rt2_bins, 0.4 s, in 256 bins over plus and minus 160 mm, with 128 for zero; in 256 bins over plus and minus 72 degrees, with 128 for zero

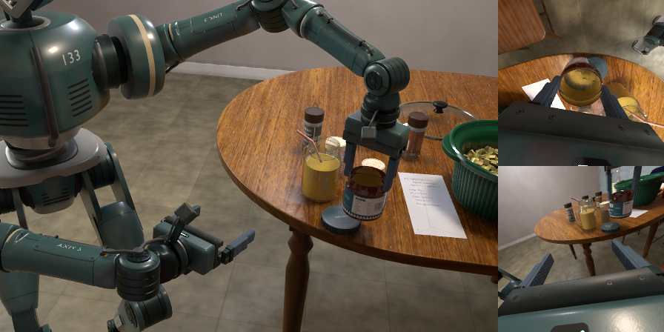R 461 206 103, -43 88 -18, 90 44 0, 110. L 504 509 135, 0 -1 -100, -93 -37 1, 74. Camera 1099 -129 674, -72 44 -53, 51 86 3

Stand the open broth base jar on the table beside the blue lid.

0 128 128 128 128 128 128 0 151 166 106 127 127 128 106
